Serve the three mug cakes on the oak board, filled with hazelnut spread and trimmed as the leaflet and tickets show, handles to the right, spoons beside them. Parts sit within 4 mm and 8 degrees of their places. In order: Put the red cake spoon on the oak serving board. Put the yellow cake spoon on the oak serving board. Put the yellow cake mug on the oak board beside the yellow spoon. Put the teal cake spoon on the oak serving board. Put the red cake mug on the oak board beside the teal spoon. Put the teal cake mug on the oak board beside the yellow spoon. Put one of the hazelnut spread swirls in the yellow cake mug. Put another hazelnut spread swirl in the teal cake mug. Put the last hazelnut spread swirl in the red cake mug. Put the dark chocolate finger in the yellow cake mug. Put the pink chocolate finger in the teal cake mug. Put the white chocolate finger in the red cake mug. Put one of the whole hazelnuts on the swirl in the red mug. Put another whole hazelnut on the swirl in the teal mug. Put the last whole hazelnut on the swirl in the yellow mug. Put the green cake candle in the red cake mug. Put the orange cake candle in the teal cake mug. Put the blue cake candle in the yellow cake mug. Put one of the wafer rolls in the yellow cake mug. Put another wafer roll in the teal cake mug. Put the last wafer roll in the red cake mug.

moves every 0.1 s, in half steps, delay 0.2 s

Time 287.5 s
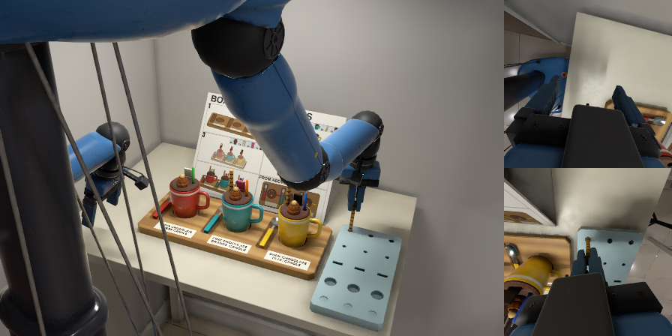C531 R568687518500600500599500488009e524618452 L408689508473596510534500594093e386626431

R425474525
R409482528
R403484529
R402484531
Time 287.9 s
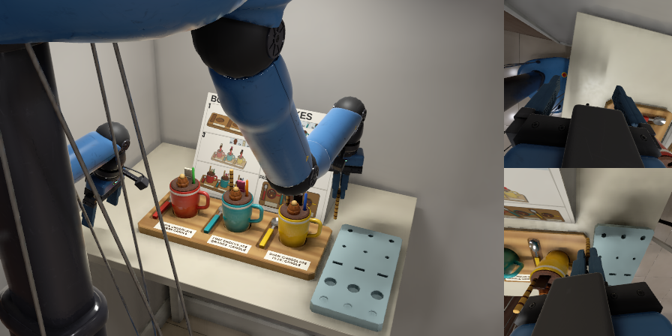C531 R555680522500600500599500488009e519620452 L408689507473596510534500594093e386626431

R402482531
R402480531
R400478529
R401478528
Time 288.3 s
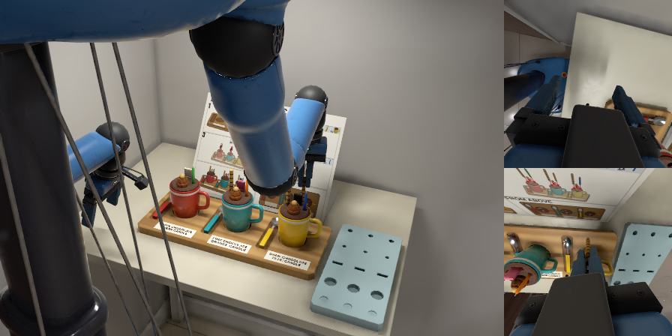C531 R533677529501600500599499488009e510622453 L407689507473596510534500594093e386626431

R403480529
R402480531
R400480529
R401482528
